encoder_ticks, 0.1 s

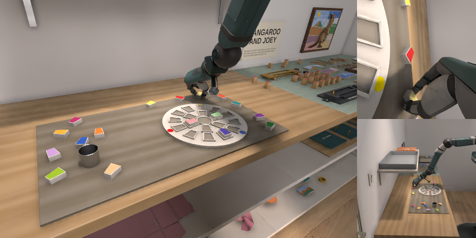R joints 8 86 70 -26 -47, 728 -102 21, 28 -48 -83, 88 47 3, 7, tips 15 30 125, 16 60 126, 7 44 67. Torso joints 860. Base. Camera 134 352 318, 74 -46 -48, -51 -86 4
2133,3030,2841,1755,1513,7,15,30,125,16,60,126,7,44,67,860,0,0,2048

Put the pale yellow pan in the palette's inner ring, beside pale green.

2128,3043,2860,1669,1420,0,15,33,124,16,57,125,7,44,67,860,0,0,2048
